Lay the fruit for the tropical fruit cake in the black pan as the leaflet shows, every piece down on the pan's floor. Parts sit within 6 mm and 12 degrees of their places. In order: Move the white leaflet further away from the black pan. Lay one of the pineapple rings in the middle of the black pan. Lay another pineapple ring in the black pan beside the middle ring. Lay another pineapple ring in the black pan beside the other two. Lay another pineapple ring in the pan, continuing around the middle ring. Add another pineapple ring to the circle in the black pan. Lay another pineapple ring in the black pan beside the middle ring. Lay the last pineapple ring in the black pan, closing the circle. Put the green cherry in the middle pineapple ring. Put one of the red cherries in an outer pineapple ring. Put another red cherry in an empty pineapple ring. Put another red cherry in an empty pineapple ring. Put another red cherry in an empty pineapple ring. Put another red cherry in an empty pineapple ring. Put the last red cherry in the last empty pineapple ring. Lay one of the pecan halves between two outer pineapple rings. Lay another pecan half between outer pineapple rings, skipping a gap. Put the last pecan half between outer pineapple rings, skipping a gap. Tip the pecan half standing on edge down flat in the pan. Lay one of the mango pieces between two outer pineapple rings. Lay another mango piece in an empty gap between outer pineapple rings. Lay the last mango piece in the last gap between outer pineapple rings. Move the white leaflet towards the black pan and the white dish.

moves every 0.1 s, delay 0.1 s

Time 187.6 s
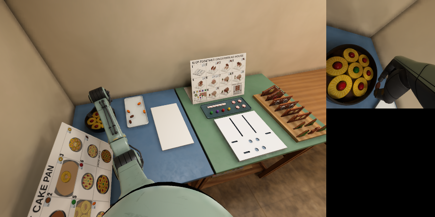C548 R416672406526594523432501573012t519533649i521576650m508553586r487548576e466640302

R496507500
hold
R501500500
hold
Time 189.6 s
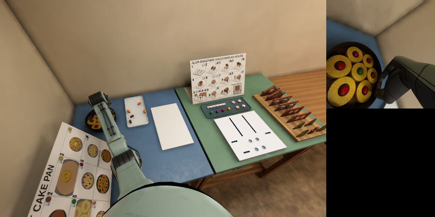C548 R414679408527593525430501572012t518534648i521577650m508553586r487548576e465640303

R499499498
R499502498t499502499
R500506500
R502507502
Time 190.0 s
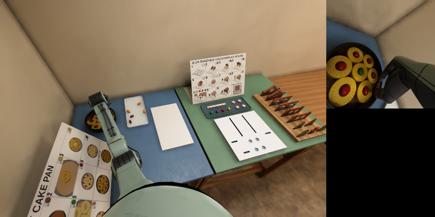C548 R413680407526593525430500571012t519533648i521577650m508553586r487548576e466641302

R503506504
R502504503
R502502501
Rt500502500
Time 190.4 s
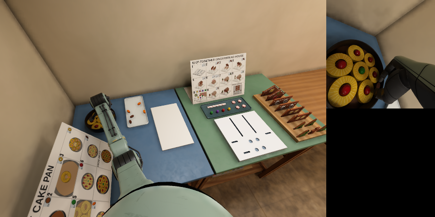C548 R414682408526593525430500572010t519535648i521575650m508552586r487548576e466641302

hold
hold
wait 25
Rt499498500i499503500m500500502r500500501
Rt499496501i499506500m500500503r500500503
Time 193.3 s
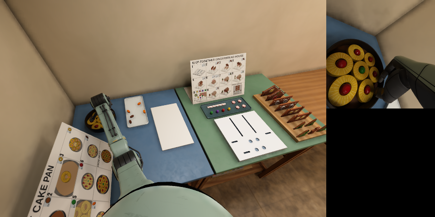C548 R414682408526593525430500572008t520536648i521574650m508552586r487548576e466641302

Rt499495501i499506500r500500503
Rt499495501m500500502
Rt499495501
R501497501t499495500i500502500
R501491501t498495500
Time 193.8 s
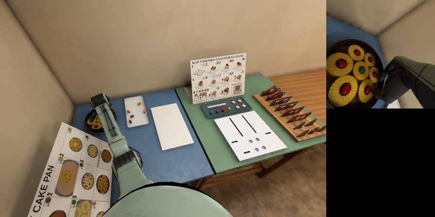C548 R414682408526593525430500571013t520533649i520580650m508552589r487548579e467641302

R502485500499503501500i499502501
R503482500498507502500t498499500
R505484500498510502500t499502500i499500500m500500499r500500499
R508490499498513502500t500502500m499500500r500500501
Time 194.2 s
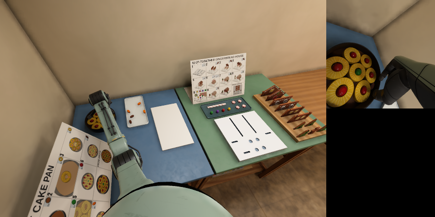C548 R415678408526594523433500574018t520530649i520582650m508552589r487548579e466640303

R510494498498515503500
R512495498497516504500m500500501r500500501
R515498498497517504500
R516499498498518504500
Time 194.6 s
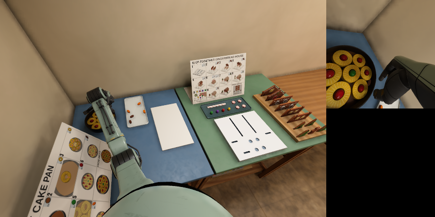C548 R419673407525596514452500588016t520531649i520581650m508552589r487548580e466639303

R515499497498518504500
R515499496498517504500
R515500496499517504500
R514500497500517505500
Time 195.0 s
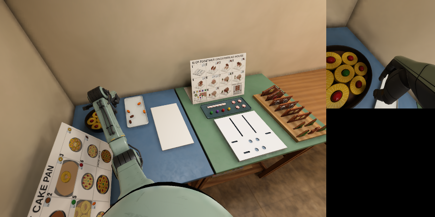C548 R425673405521598505474500597016t520531649i520581650m508552590r487548580e466640303

R514500497499517505500
R514500497499517504500
R514499497500517504500
R514499497501518504500
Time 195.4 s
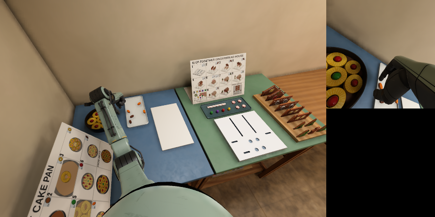C548 R432673403513599499504500600016t520531649i520581650m508552590r487548580e468642302

R515500497501518504500
R514500496501517505500
R514500496501517505500
R514500496501517504500
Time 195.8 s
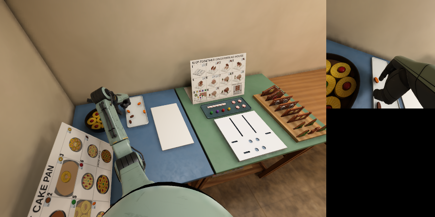C548 R437673402506600499528500596016t520531649i520581650m508552590r487548580e469643301

R514500496502517504500
R513500496502517504500
R513500496502518503500
R514501496503518503500
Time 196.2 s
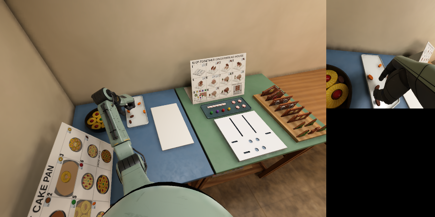C548 R444673400497600502555500583016t520531649i520581650m508552590r487548580e470644300

R513503496503516503500
R511504496502514503500
R509505497502512502500
R507508498502509501500
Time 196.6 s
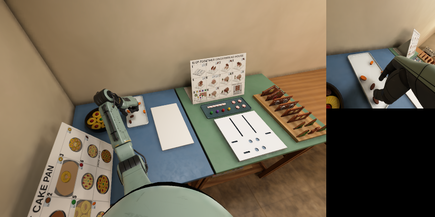C548 R449674399493599507574500567016t520531649i520581650m508552590r487548580e471645299

R504508499501506500500
hold
R500500500
hold
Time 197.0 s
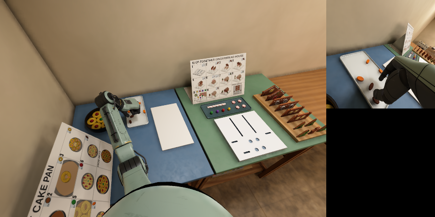C548 R451677398493599510581500559016t520531649i520581650m508552590r487548580e471646298

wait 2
R501506509500498501500t500498500i500502500
R502513517500496501500
R502515513500496500500
R501514505
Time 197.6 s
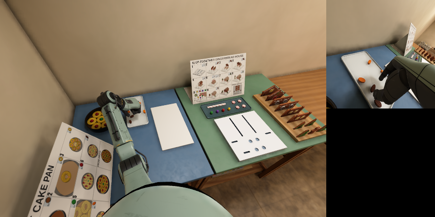C548 R452678401492599509579500561018t519530649i520582650m508552590r487548580e472645300

R500511500
R500506499
R501503501
R503501503
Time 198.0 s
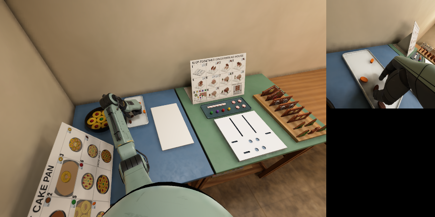C548 R452684403492599509578500563019t519529649i520583650m508552590r487548580e473645300

R505500504
R505499503
R502496501
R499493498
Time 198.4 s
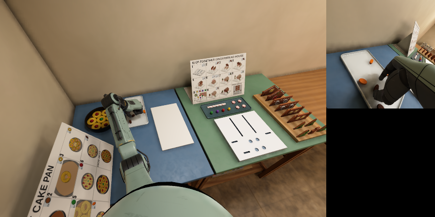C548 R454684404492599509578500563019t519529649i520583650m508552590r487548580e473645300

R497489493
R497488489
R498492492
R499497497
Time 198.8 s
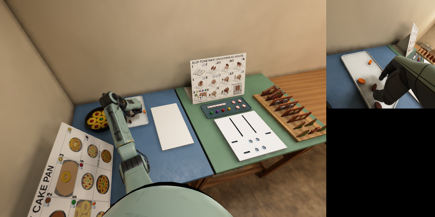C548 R453680402492599509578500563019t519529649i520583650m508552590r487548580e473646299

hold
hold
hold
hold
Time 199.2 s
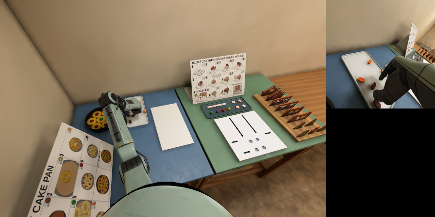C548 R452679401492599509578500563019t519529649i520583650m508552590r487548580e473646298

R498502505501501499500
R497506509
R497507506501500499500
R499507502
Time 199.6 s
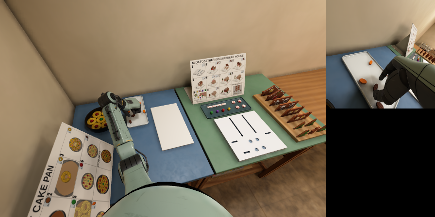C548 R452681403493599510578499562019t519529649i520583650m508552590r487548580e472645300

R500506500
R501506500
R501509500
R500510500
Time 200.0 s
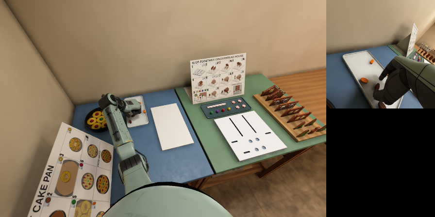C548 R451684404494599511578498563019t519529649i520583650m508552590r487548580e472645300

R500506500
hold
hold
R500502500t500503500i500497500
Rt500505500i500496500
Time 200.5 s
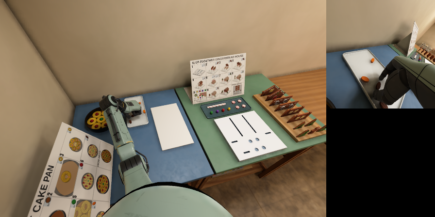C548 R451686404493599511578498563019t519529648i520583650m508552590r487548580e472645299

Ri500495500
Rt500505500i500495500
Rt500504500i500495500
Rt500505500i501495500
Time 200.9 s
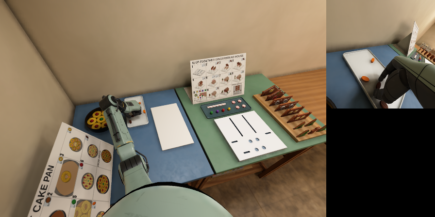C548 R451686404493599511578499563013t519533649i520578650m508552590r487548580e472645299

Rt500502499i500498499m500500499r500500499
Rm500500498r500500498
R500500500m500500497r500500497
R500496500i500499500
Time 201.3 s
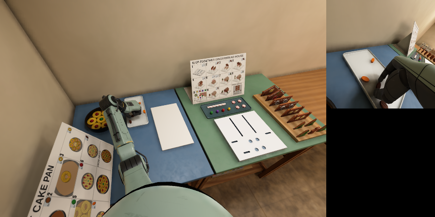C548 R451686403493599511578499563012t519533648i521576650m508553588r487548579e472645299

R500490500
R499485500500499500500
R495483499501497501500m500500499r500500499
R489483499502495502500
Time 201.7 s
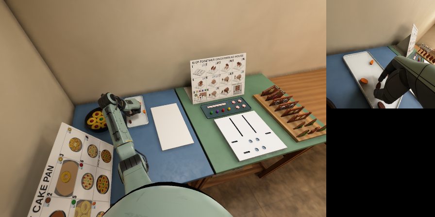C548 R451681403493599511577498564012t519533648i521577650m508553587r487548577e472645300

R481484498503494503500
R473486498503493503500
R467489498503491503500
R463491498504490504500
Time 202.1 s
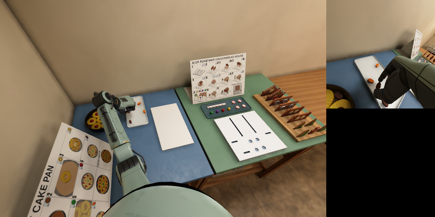C548 R443675403489598514572499570012t519533648i521577650m508553586r487548576e470645298

R458492497504490506500
R455493497504488507500
R453494497504487507500
R452496496504487507500
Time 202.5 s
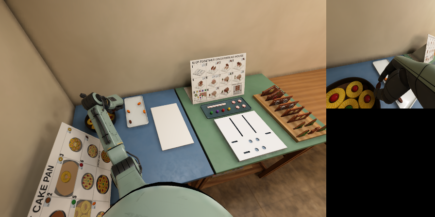C548 R421671402477596517557499582012t519533648i521577650m508553586r487548576e466644297

R453498497503487507500
R457500497503488507500
R462501498503489507500
R466503498502490506500
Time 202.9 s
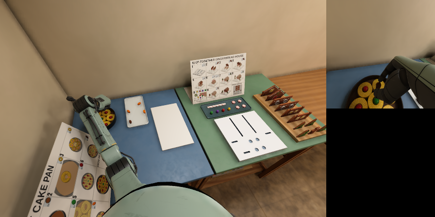C548 R403670401466593516543500590012t519533648i521577650m508553586r487548576e462643296

R471504499502491506500
R476507499501493505500
R482510499501495504500
R489511500501497503500
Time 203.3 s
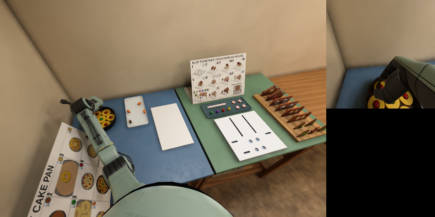C548 R389672400457589513530500595012t519533648i521577650m508553586r487548576e459642296

R495509500500498501500
hold
R500500500
hold
hold
